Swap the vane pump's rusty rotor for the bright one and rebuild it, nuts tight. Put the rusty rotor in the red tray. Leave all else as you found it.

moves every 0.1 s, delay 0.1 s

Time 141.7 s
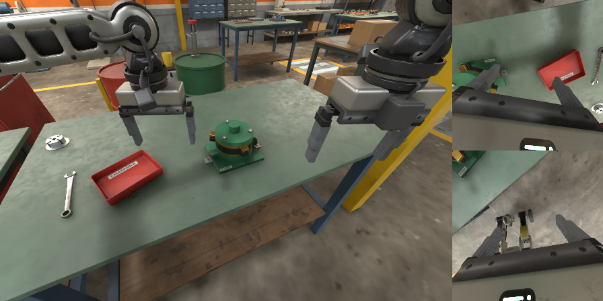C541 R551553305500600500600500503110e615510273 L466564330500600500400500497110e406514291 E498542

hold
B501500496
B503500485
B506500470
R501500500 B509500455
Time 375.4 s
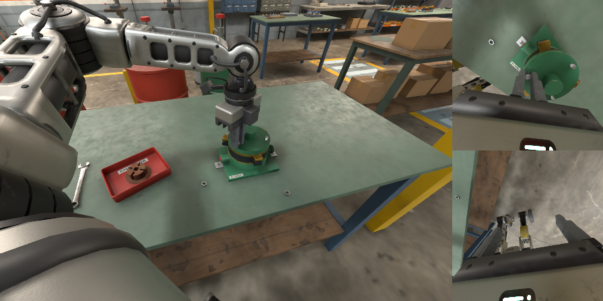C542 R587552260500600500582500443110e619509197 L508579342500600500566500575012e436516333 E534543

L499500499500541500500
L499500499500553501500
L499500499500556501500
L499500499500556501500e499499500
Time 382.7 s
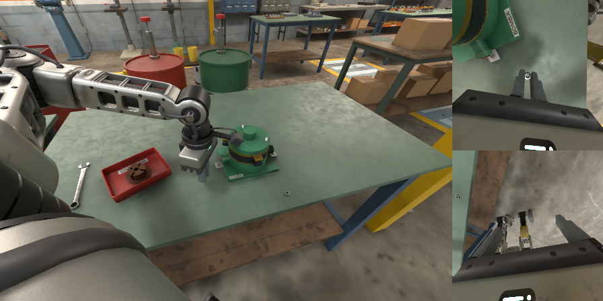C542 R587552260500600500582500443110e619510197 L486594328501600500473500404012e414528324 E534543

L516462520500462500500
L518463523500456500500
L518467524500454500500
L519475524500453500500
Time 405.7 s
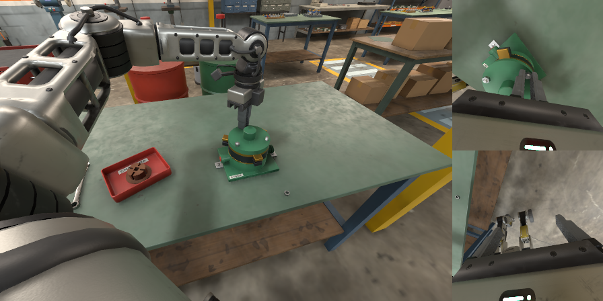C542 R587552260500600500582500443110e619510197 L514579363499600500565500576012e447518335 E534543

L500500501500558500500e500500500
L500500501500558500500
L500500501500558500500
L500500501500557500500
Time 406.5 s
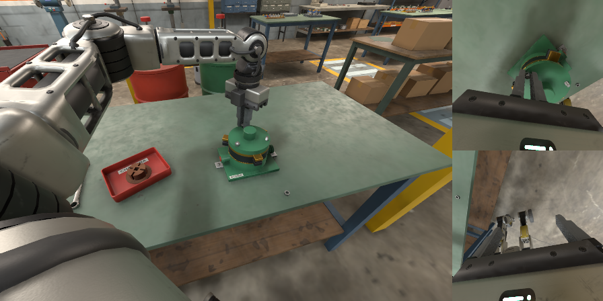C542 R587552260500600500582500443110e619510197 L513579363499600500564501424012e447521336 E534543

L501500501500558500500
L501500501500558500500
L501500500499558500500
L501500500499558500500e500501500
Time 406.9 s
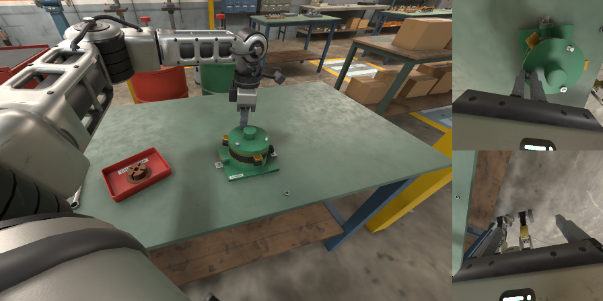C542 R587552260500600500582500443110e619510197 L513579363499600500483500402012e447521336 E534543

L501500500500558500500
L501500500500557499500
L501500500499557500500
L501500500499557500500
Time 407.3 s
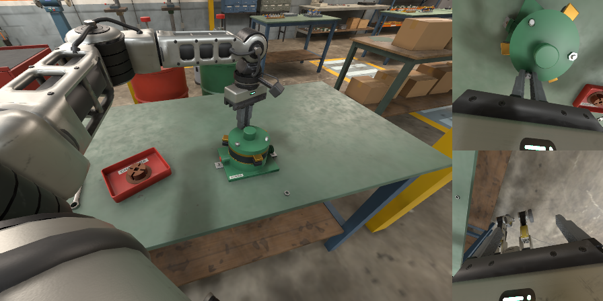C542 R587552260500600500582500443110e619510197 L513579363500600500413500450012e447522336 E534543

L501500500500558500500e501498500
L500500500500558500500
L500500500500557500500
L500500500500557500500
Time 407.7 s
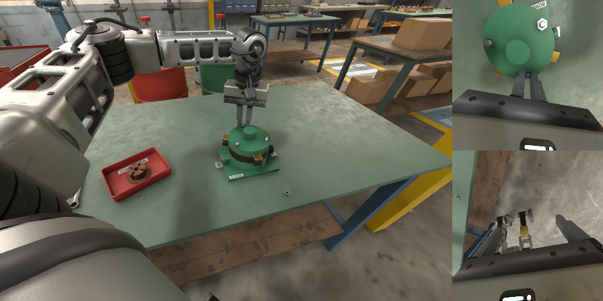C542 R587552260500600500582500443110e619510197 L514579363500600500406499535012e447522336 E534543

L500500500500544500500
L500500500500521500500
hold
hold
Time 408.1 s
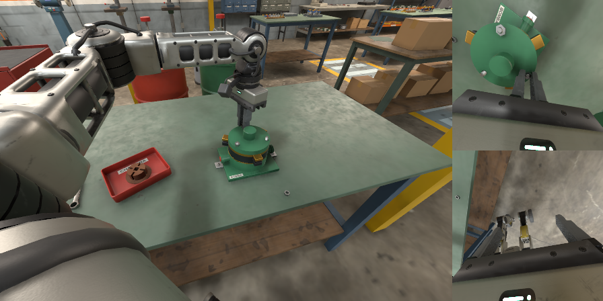C542 R587552260500600500582500443110e619510197 L514579363500600500443500582012e447523336 E534543

L500500500500500500510
L500500500500500500508
hold
hold
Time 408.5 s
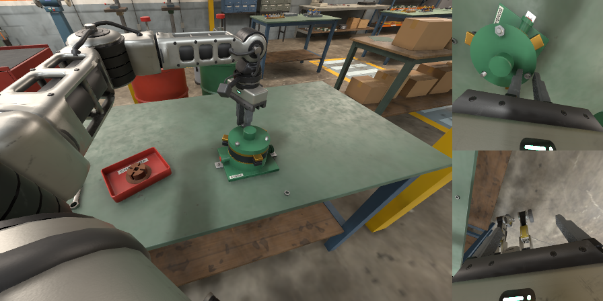C542 R587552260500600500582500443110e619509197 L514579363500600500444500583020e447523336 E534543

L500500500500496500500
L500500500500476500500
L500500500500454500500
L500500500500445500500e501497500
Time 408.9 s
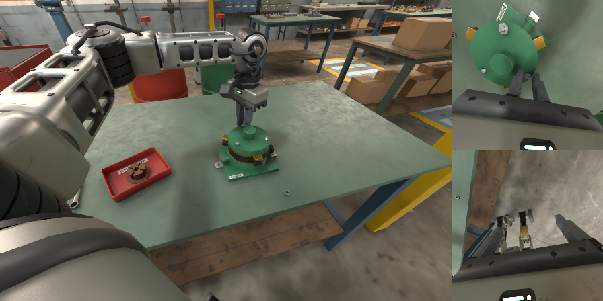C542 R587552260500600500582500443110e619509197 L514579363500600500432500573020e447523336 E534543

L500500500500443500500
L500500500500442500500
L500500500500443500500
L500500500500443499500e500497500
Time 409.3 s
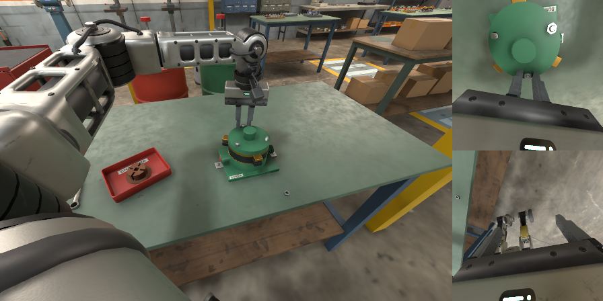C542 R587552260500600500582500443110e619510197 L514579363499600500400499496020e447523336 E534543

L500500500500442499500
L500500500500442500500
L500500500500443500500
L500500500500443500500e501497500
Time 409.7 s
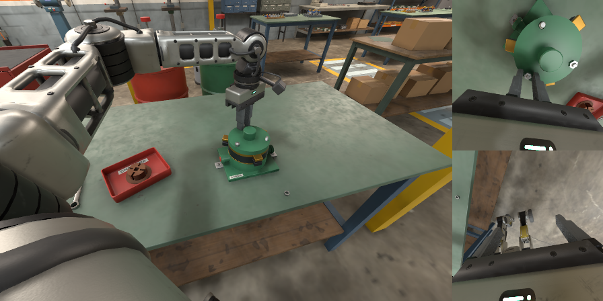C542 R587552260500600500582500443110e619510197 L514579363500600500439500421020e447522336 E534543

L500500500500443500500
L500500500501443500500
L500500500501443500500
L500500500500443500500e500494499
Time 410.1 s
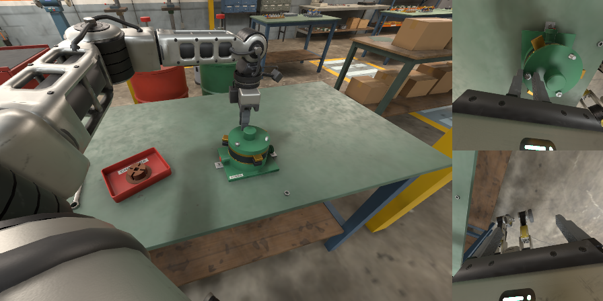C542 R587552260500600500582500443110e619510197 L514579363500600500521500402020e447521336 E534543

L500500500500443500500
L500499500500442500500
L500500500500442500500
L500500500500443500500
